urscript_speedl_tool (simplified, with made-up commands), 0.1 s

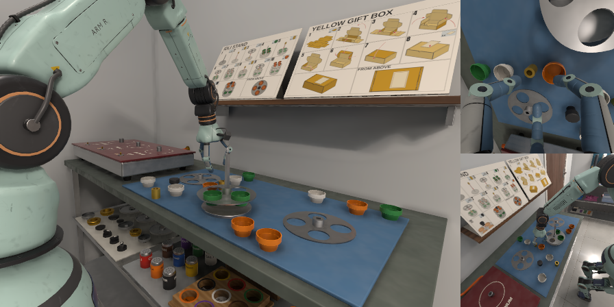R -52 184 856, 15 97 17, -95 19 -23, 60, tips 0 -38 147, 33 19 147, -33 19 147. Base. Camera 291, 0 17 99, 100 -2 0

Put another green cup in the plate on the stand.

speedl(in_tool([-0.073, -0.136, 0.045, 0.11, -0.06, -0.68]), a=5)
rq_move(146)
set_thumb([0.000, 0.000, 0.000])
set_index([0.000, 0.000, 0.000])
set_middle([0.000, 0.000, 0.000])
set_base([0.000, 0.000, 0.00])
